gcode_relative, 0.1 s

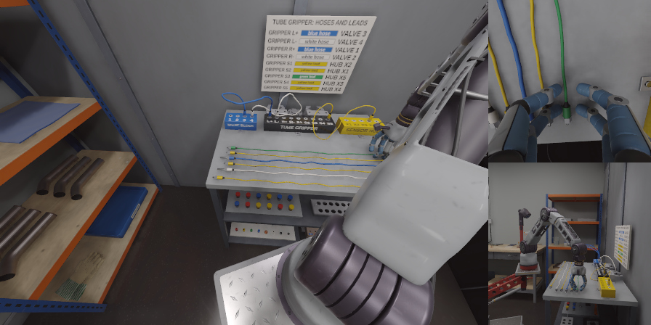R 594 -538 14, 1 2 -100, 91 -42 0, 21, tips 18 -19 147, 18 19 146, -18 17 146, -18 -20 146. Camera 286 167 501, 64 -20 -74, -30 -95 0

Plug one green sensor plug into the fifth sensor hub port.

G91 G1 X0.0 Y0.0 Z0.0 A0.0 B0.0 C0.0 S20.8
